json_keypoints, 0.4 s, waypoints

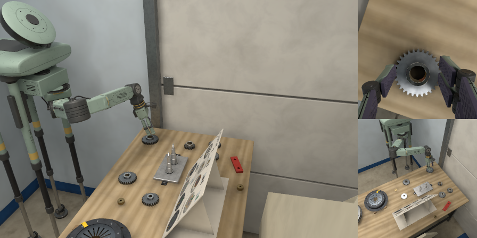R 643 188 78, 29 13 -95, 41 -91 0, 61. Base. Camera 1316 -1100 925, -32 82 -48, 93 36 -2
{"arm": {"points": [607.7, 172.5, 191.4, 626.2, 225.2, 77.7, 659.1, 151.3, 77.6]}, "base": [0.0, 0.0, 0.000]}

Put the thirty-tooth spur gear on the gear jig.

{"arm": {"points": [602.2, 169.4, 161.0, 623.6, 217.1, 47.5, 652.4, 153.5, 47.7]}}
